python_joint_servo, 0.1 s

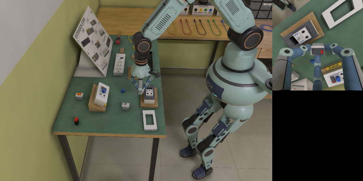R joints 5 31 103 3 39 -16, 484 -41 902, 0 2 -100, 99 16 0, 27, tips 0 -27 146, 23 14 146, -10 6 145. Torso joints 284. Base. Camera 797 735 1628, -26 -70 -66, -94 34 2
arm.servo_j([0.090, 0.546, 1.794, 0.045, 0.675, -0.284])
arm.gripper.move(0.027)
arm.move_thumb(0.000, -0.027, 0.146)
arm.move_index(0.023, 0.014, 0.146)
arm.move_middle(-0.010, 0.006, 0.145)
torso.move(0.284)
base.move(0.000, 0.000, 0.000)

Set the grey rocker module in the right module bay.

arm.servo_j([0.125, 0.514, 1.860, 0.071, 0.642, 0.026])
arm.gripper.move(0.012)
arm.move_thumb(0.000, -0.014, 0.141)
arm.move_index(0.009, 0.002, 0.139)
arm.move_middle(0.002, -0.001, 0.139)
